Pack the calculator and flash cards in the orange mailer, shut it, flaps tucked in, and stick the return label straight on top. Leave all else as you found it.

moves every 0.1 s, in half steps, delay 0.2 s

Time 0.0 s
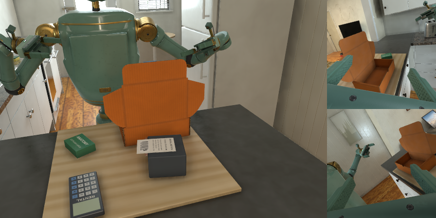C525 R389552510600506494492530405110e310607550 L527562527425507434443542570110e535594617

hold
B502502503
B507507510
B513514519
R506500497 L506502497 B520520528
B525525535
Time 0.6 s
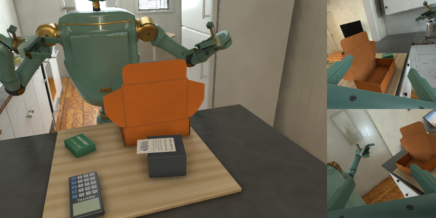C525 R392552509600506495494530405110e312607548 L530562528426507433441542569110e536594617

B528529540
B529531543
B529531543
B527529540
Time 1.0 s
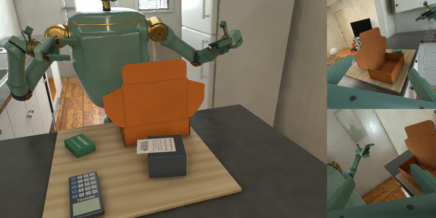C525 R415552498600506506504530405110e329607531 L550562532434507425434542562110e545594622

B524526535
B520520528
B514514519
B507507510
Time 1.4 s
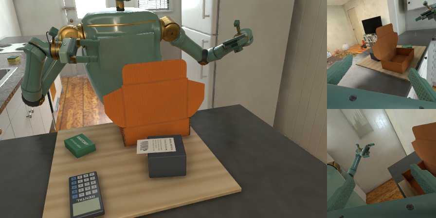C525 R440552491598506517515530406110e351607513 L570563540442507419428542555110e556594628

hold
hold
hold
hold
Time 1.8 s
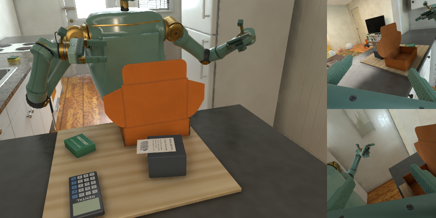C525 R445552490598506520517530406110e359607508 L574562542445507417426542553110e559594631

hold
hold
R496504474498506504500
R493512442495514508500
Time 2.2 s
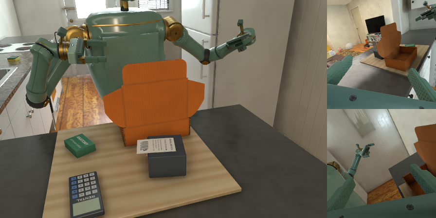C525 R446552490598506520517530406110e359607508 L575562542445507417426542553110e559594631

R488520411493524515500
R484524387492532521500
R481530373492538527500
R480534367493540533500
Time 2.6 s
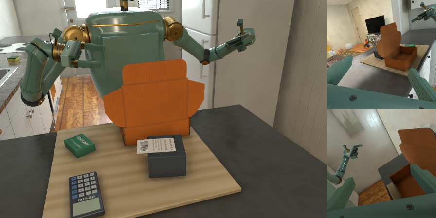C525 R444555476599514507503527404110e356603505 L574562542445507417426542553110e559594631

R480540365495542539500e472430456
R479544369498544542500e480426452
R479548373502546542500
R481550377505548540500
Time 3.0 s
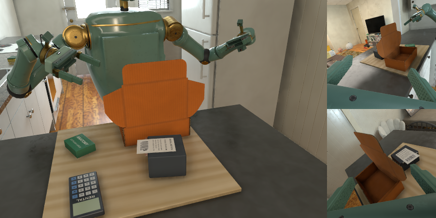C525 R440562448590538479470520407110e349590497 L574562542445507417426542553110e559594631

R484556381507550538500
R488564383507550534500
R498574390504550524500
R507582399499548516500e569532466
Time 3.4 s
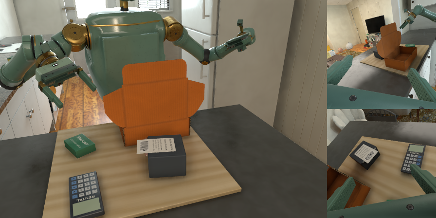C525 R437574422565562455436511424110e350577486 L574562542445507417426542553110e559594631

R516590410495544510500e564534474
R523596420495538506500e556524479
R524596430494530505500e550512480
R521588440496524504500e548506480
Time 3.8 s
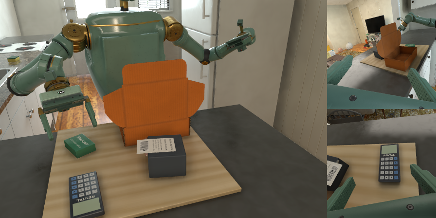C525 R439592400540568438414504449110e363580478 L574562542445507417426542553110e559594631

R514568457498516504500e541500482
R512546471500512504500e529494485
R507522485
hold
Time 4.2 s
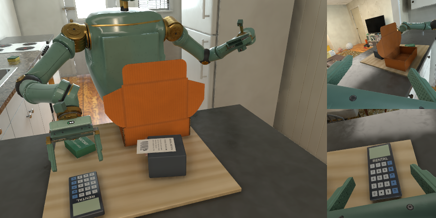C525 R443609388528568432407500462110e373582474 L574562542445507417426542553110e559594631

hold
hold
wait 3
R502500502
hold
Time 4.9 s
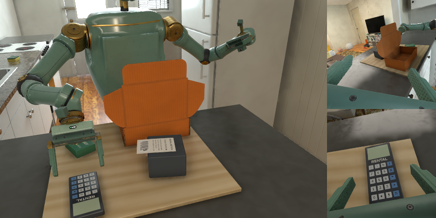C525 R443611387526568432407500464110e375581473 L574562542445507417426542553110e559594631

hold
hold
R505510490
R512522477e523498490
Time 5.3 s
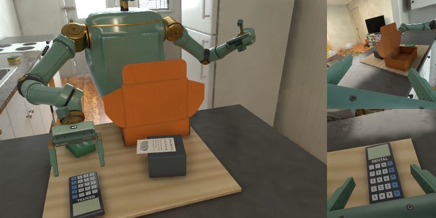C525 R444611387526568432407500464110e375581473 L574562542445507417426542553110e559594631

R517534468e531494487
R517538464e537494487
R514538471e533496489
R508536479
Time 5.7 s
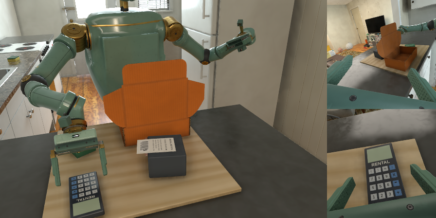C525 R447616382526568432407500464110e379581471 L574562542445507417426542553110e559594631

R507532483
R505528488
R501516494
hold
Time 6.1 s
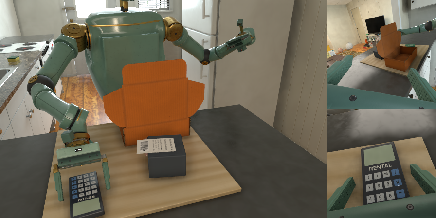C525 R449624377526568432407500464110e386581470 L574562542445507417426542553110e559594631

hold
R498504500500500500460
R498504500500500502460
R498504500500500502460
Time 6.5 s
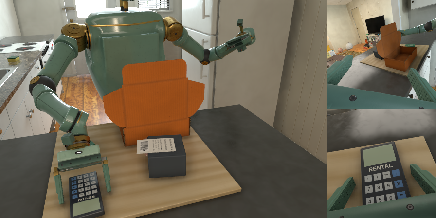C525 R449624377527568432407501464110e387582470 L574562542445507417426542553110e559594631

R500504500500500502460
R500504500502500502490
R500504500500500502490
R500504500500502502490
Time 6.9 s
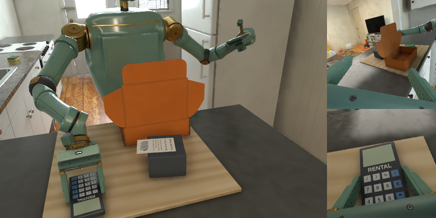C525 R449624376527568432407501464079e387582470 L574562542445507417426542553110e559594631

hold
hold
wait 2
R498486504502496502500
R497470510502492502500
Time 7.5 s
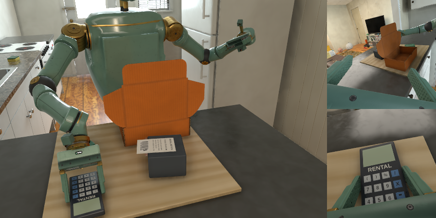C525 R449624377527568431406501465079e387582470 L574562542445507417426542553110e559594631

R490458529500480502500
R483460554502470500500
R469462581504464500500
R459462602504462502500
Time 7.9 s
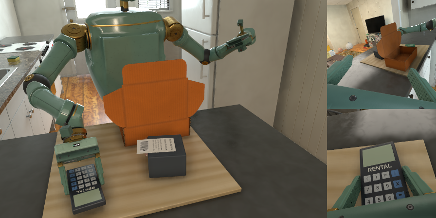C525 R448619381532569435410500455079e382580470 L575562542445507417426542553110e559594631

R456466612504462502500
R454468616504464502500
R456470616504462502500
R458472618504462502500
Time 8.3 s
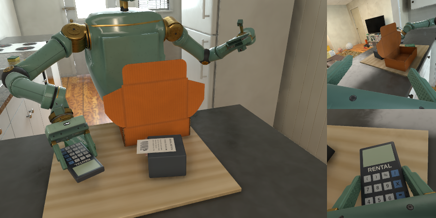C525 R439612402547570447425500434079e360574477 L574562542445507417426542553110e559594631

R462474622502460502500
R471476625502456500500
R487474628502452500500
R507472626502450500500
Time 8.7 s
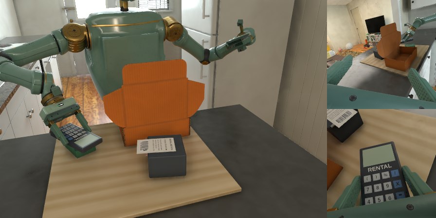C525 R431607427559572462446499416079e341562489 L574562542445507417426542553110e559594631

R536472619502450498500
R565472607502452496500
R588476591502456496500
R603480573499460494500e553566445
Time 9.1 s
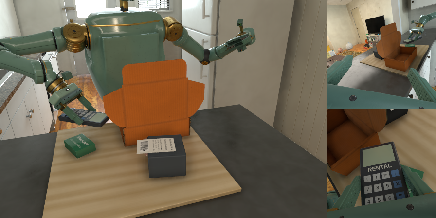C525 R434602453568572485479500402079e334552496 L574562542445507417426542553110e559594631

R613486556499466494500e578570431
R618490542500472496500
R621496532500474496500
R620502522500476496500
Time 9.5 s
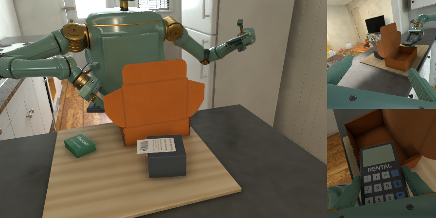C525 R456598467572570504506500400079e345564486 L574562542445507417426542553110e559594631

R611506512500478498500
R599510505500482498500
R574510500500486498500
R550506500500490498500
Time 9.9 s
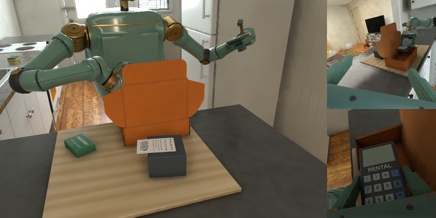C525 R481599471571569517524500403079e369575472 L574562542445507417426542553110e559594631

R524502498
R506500499
hold
hold
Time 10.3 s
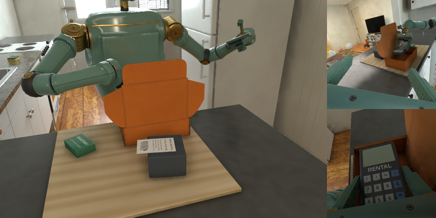C525 R491601471570568522530500405079e382578469 L574562542445507417426542553110e559594631

hold
hold
R498498500
R496498498
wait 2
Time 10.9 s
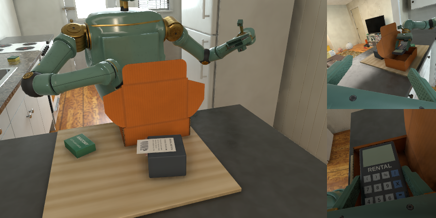C525 R491601471570568522530500405079e382578469 L574562542445507417426542553110e559594631

hold
R502516498
R504536496
R504556496
R502566498
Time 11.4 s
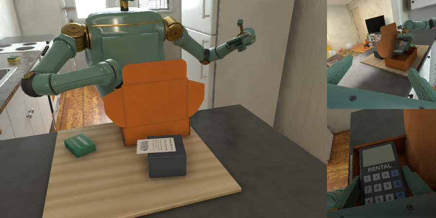C525 R491602470570568522530500404079e381578469 L574562542445507417426542553110e559594631

R500566500
R498560502
R498548502
R498534500
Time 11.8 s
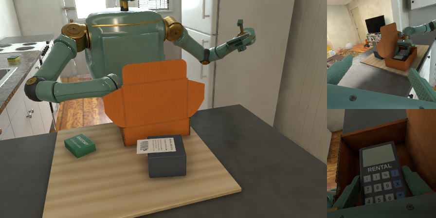C525 R491615470570568522530500404079e382584472 L574562542445507417426542553110e559594631

R498518500
R500508500500500500517
R500502502
hold
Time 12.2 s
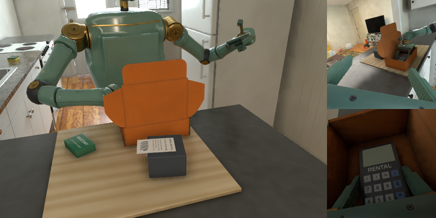C525 R491623469570568521529500404079e382587474 L574562542445507417426542553110e559594631

R498500500
hold
hold
hold
R500480500
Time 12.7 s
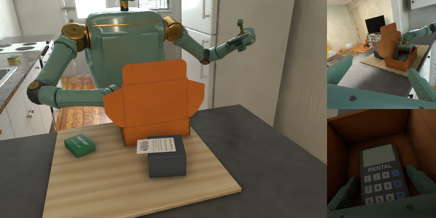C525 R491624469570568522530500404096e382588474 L574562542445507417426542553110e559594631

R498456500
R490432499
R480418500500502500500
R466412499502508498500
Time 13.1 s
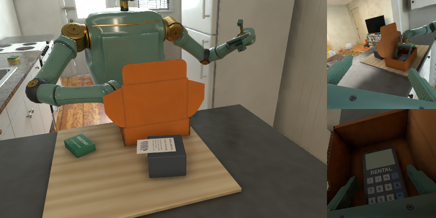C525 R491618470570568522530500404096e382586473 L574562542445507417426542553110e559594631

R452422502502518496500
R442448501502524498500
R436474500500526498504
R444492497500522498500
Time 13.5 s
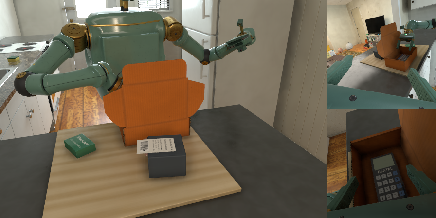C525 R483601470573567515520500402096e374578472 L574562542445507417426542553110e559594631

R456498498500516498500
R476500500
hold
hold
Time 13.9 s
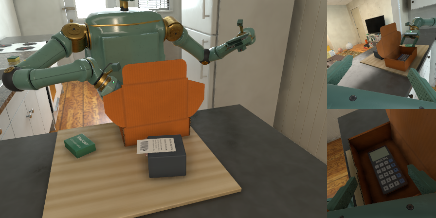C525 R472599469575566504506500400100e360575477 L574562542445507417426542553110e559594631

hold
R500498500
R500488500e502492502 L498488502e500488502
R500472500e503480506 L498470502e500472504
R498456502e503470508 L498454502e502456504
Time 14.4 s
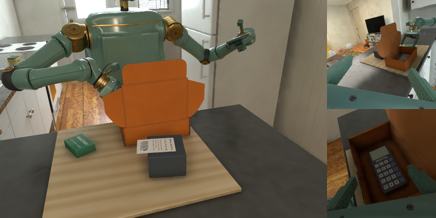C525 R471599469575566505506500400100e359575478 L574562542445507417426542553110e559594631

R498448502e503464508 L498448502e504452504
R500450500e503462506 L500450500e504452504
R500456500e503464506 L502456500e502454504
R500468500e503468508 L502468500e498458504
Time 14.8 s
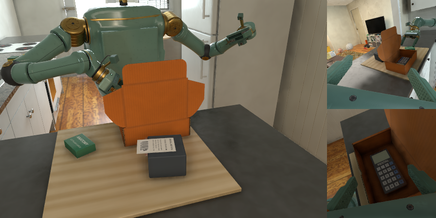C525 R471591469575566504506500400100e360569479 L574554542444507417426542553110e559586631

R500484500e501478508 L500484500e496472504
Re500492504
L500500498
hold
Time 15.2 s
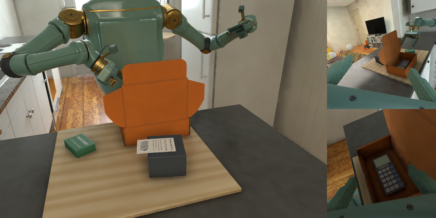C525 R471584469575566505506500400100e360562480 L574547542444507417426542553110e559577632

hold
hold
B497503492
B492507476
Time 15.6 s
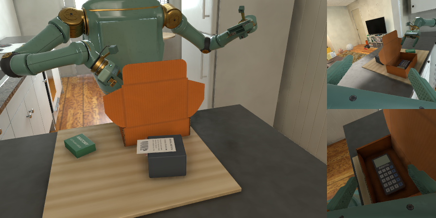C525 R472584469575566505506500400100e360562480 L574547542445507417426542553110e559577632

B487511459
B485514451
B485513453
B489510464
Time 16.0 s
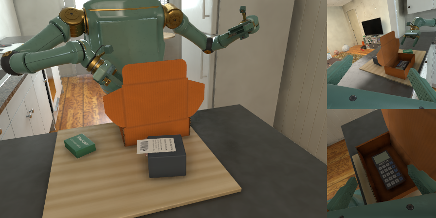C525 R465584471575566500500500400100e355562490 L573547537439507421430542558110e564577629

B495505483
hold
hold
hold
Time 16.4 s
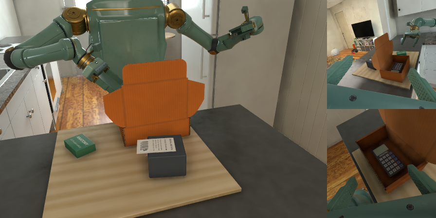C525 R456584477575566492489500401100e348562506 L570547531431507427436542564110e570577622

hold
hold
hold
hold
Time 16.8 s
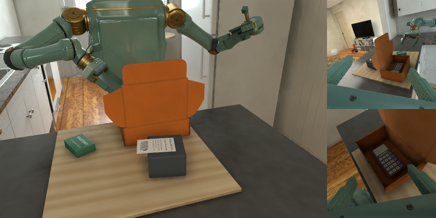C525 R456584476575566492490500401100e348562506 L570547531432507427436542564110e570577622

hold
R483508489500506498500
R462518477500514498500
R441528465500524496500
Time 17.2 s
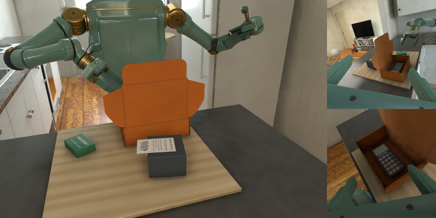C525 R456584476575566492490500401100e348562506 L570547531432507427436542564110e570577622

R426534454497534494500
R413540447497542494500
R407546442497546494500
R406552438495548494500
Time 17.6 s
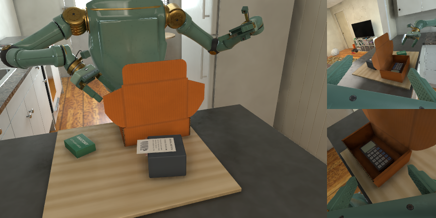C525 R445590469574563479473500404100e340561514 L570547531432507427436542564110e570577622

R412558437496544496500
R429560440498540498500
R447558444498534500500
R470544458498526500500
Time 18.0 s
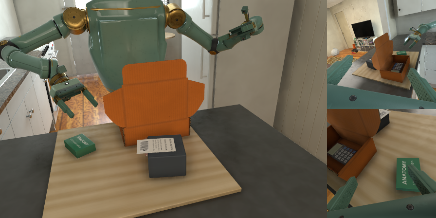C525 R426600456566560454443500418100e332558524 L570547531432507427436542564110e570577622

R488530473498520500500
R497514486
R502504496500504500500
hold
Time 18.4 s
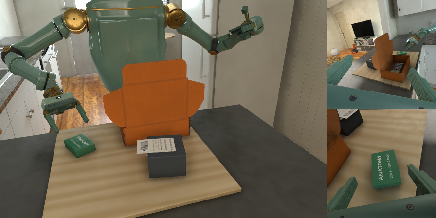C525 R418610447556559442428500430100e334565526 L570547531432507427436542564110e570577622

hold
hold
hold
hold
hold
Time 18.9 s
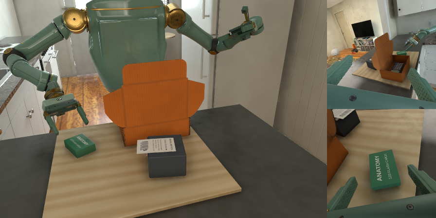C525 R418611446555559441427500432100e334566526 L570547531432507427436542564110e570577622

hold
R509510491
R518520480
R526530472500502500500
R527536470
R524536474
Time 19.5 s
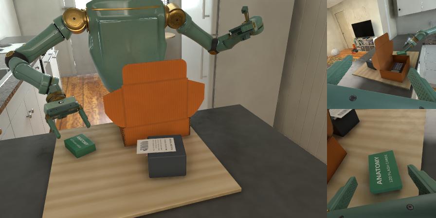C525 R421614443555559441427500432100e337569525 L570547531432507427436542564110e570577622

R516534481
R513530485
R509526489
R506516495
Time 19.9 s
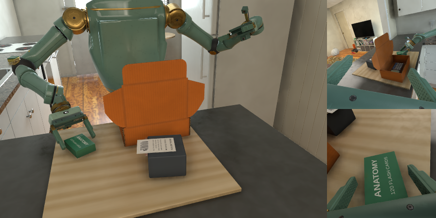C525 R426621438555559441426500432100e344576521 L570547531432507427436542564110e570577622

hold
hold
R500498500500500500460
R500498500500500500460
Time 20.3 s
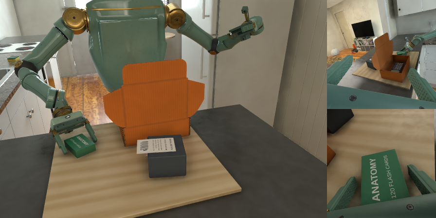C525 R427624437555559440426500432100e347579521 L570547531432507427436542564110e570577622

R500498500500500500460
R500500502500500498460
R500500500500500500490
R500500500500500500490
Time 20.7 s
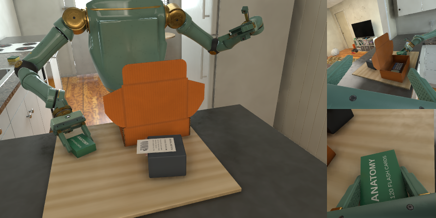C525 R427624437555559440426500432069e347578521 L570547531432507427436542564110e570577622

R500500500500500500490
hold
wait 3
R502478504500498500500e491484493
R507458507500492500500
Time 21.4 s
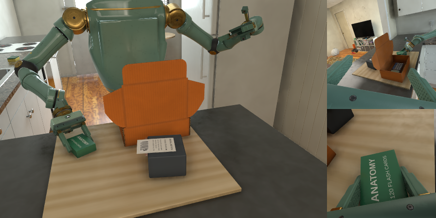C525 R427624437555559440426500432069e347578521 L570547531432507427436542564110e570577622

R520440518500480500500
R537432537500466498500
R559428557500458498500
R578428570500454500500
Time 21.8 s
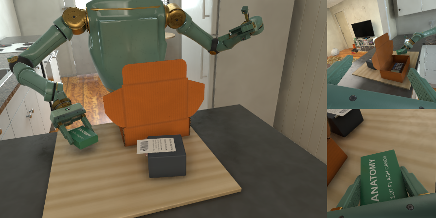C525 R430615440560559446433500425069e344573518 L570547531432507427436542564110e570577622

R593438576502450500500
R605448575502446500500
R614464568500444500500
R620478560500444500500
